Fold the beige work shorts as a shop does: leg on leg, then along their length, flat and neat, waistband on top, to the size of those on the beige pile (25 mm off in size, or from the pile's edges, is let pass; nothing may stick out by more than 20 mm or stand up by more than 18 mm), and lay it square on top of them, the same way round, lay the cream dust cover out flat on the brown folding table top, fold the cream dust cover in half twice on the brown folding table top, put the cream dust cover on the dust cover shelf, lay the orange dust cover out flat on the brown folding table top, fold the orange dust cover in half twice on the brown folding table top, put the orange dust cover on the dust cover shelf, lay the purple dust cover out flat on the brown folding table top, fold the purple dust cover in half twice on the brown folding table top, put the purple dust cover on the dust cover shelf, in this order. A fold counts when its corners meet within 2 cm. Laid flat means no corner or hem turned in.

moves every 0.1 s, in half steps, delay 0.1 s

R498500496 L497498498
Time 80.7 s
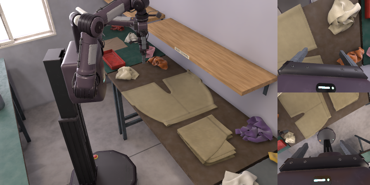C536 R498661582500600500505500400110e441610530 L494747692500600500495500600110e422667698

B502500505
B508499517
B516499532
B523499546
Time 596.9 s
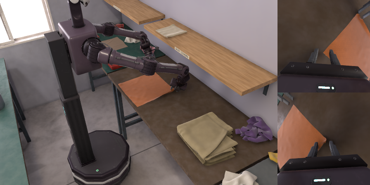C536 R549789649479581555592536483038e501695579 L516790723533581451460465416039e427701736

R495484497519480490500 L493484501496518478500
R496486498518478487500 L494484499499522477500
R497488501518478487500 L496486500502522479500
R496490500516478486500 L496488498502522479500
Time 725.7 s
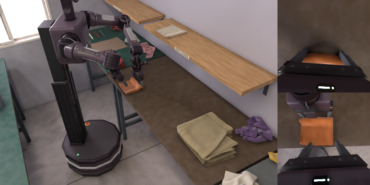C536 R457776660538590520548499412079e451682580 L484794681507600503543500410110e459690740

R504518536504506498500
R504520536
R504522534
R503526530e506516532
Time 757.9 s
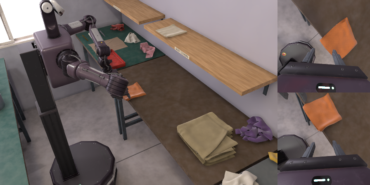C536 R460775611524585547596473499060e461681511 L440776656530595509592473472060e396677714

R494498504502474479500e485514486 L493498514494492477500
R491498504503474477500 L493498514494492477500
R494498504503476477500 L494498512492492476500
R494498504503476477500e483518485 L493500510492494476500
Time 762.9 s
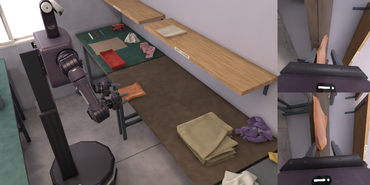C536 R462789633574518565513402512045e432737531 L447790663596517522517402504044e349735697

R499490497500500500493 L498488499500500500490
R500490500 L502490501
R500490500 L504492502
R502494501
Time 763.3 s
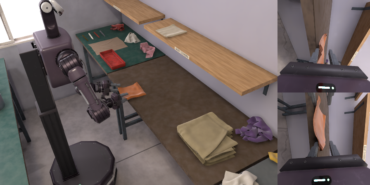C536 R463787633574518565513402512038e432736530 L448788663596517522517402504034e349734698

R502496501 L502498501
hold
hold
hold
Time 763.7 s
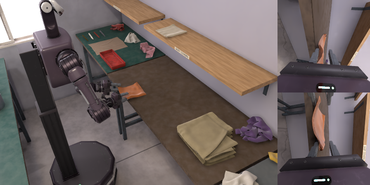C536 R463787633574518565513402512038e433736530 L448787663596517522517402504034e349734698

R498500499501500498490 L497500496500500500494
R498502499501500498483 L497500496500500500487
R498504499 L497502496
R498506499500500500476 L496504498500500500480
R496506498 L496506498
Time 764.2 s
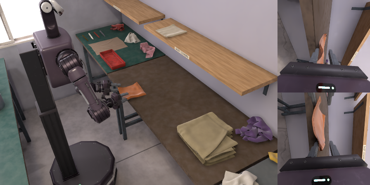C536 R463788633574517565513401512029e432736531 L448788663596518522517402504027e349734698

R496506498500500500486 L496506498500500500489
R496508498 L496506498
R496508498500500500495 L498506499500500500495
R499506497 L498506499
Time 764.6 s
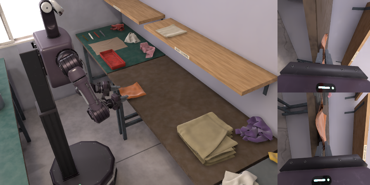C536 R463790633574517565513402512003e431737531 L448790663596518522517402504003e349735697

R499506497 L496506498
L496504498
R496502498 L498502499
R498502499
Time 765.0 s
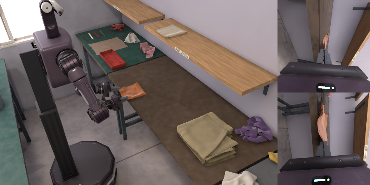C536 R463791633574517565513402512003e431737531 L447791663596518522517402504003e349735696

hold
L498500499
hold
hold
R499486497499500502500 L500486500499500502500
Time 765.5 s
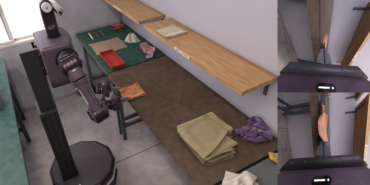C536 R462791633574517565513402512003e431737532 L447791663596518522517402504003e349735696

R501472498495500504500 L501472503499500506500
R506458501494500508500 L504460506497500510500
R511448505493500510500 L506448505498500512500
R514444507490500511500 L511444505498500512500
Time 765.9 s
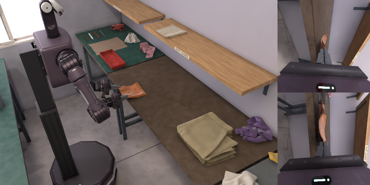C536 R464784633573523564518403515003e435733527 L448785664595524522523403506003e347731702

R518444509490500511500 L518444509498500512500e506470537
R520446510492500512500e534474491 L520448510497500514500e511468535
R521448511493500510500 L522448509495500513500
R523448512492500507500 L523448512496500512500
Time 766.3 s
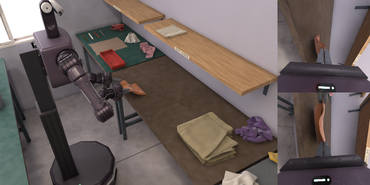C536 R468772635571534562526406522003e442728524 L452773666592534521533406508003e349724710

R523448512492500507500 L523448512497500510500
R523446512494500508500 L523448512498500508500
R523448512495500506500 L525450513498500508500
R525450513495500506500 L526450511498502508500
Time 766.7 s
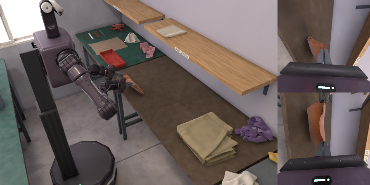C536 R473761638569541560531409527003e446723523 L458761669589541521540409509003e350719714

R528450512495500506500 L525450513498502508500
R528450512497500505500 L527450514499500506500
R527452514498500504500 L527450514500500504500
R527454514498500504500 L528452512498500504500
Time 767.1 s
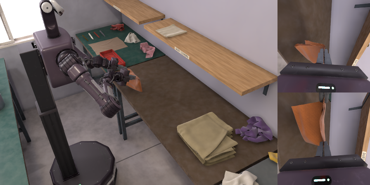C536 R480750641567546558535411530003e450719523 L464751672587546520545411510003e351713718

R526454516498498504500 L528452512
R526452516 L527452514499500502500
R526452516499500502500 L527454514
R528452516497500501500 L527454514498502504500
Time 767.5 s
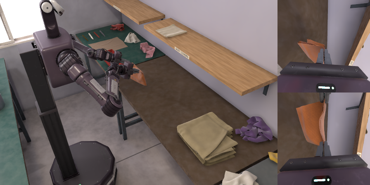C536 R487740645566548558536412531003e451720524 L471740675586547520546412511003e352712719

R530454516497500501500 L528454515
R530456516499500502500 L530456516501500503500
R528456515499500502500 L532456516501500503500
R529454513 L530456516
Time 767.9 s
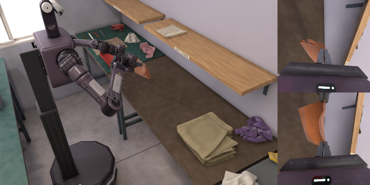C536 R494730649566549557537413532003e448726532 L478730679585549519548413511003e358716716

R529456513499500502500 L530456516
R530456516 L531454514
R529454517 L531454514
R530454516 L531456514
